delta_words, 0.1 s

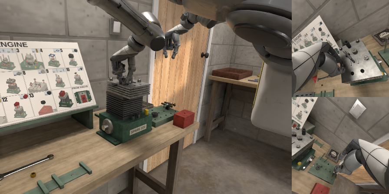R 118 70 930, 0 100 0, -72 0 69, 12, tips 15 30 134, 16 70 136, 7 47 81, -11 44 71. L -79 167 749, 1 100 1, 87 -1 -50, 6, tips 16 -35 134, 17 -66 135, 7 -48 68, -11 -46 61. Base. Camera 422, 2 29 96, 100 -6 0

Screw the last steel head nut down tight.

R right 0 close 1t500500500i500500500m500500500r500500499 L away 1 tipnear 1 ccw 26 tipleft 1 open 1t500500500i500500500m500500500r500500500 B500500500
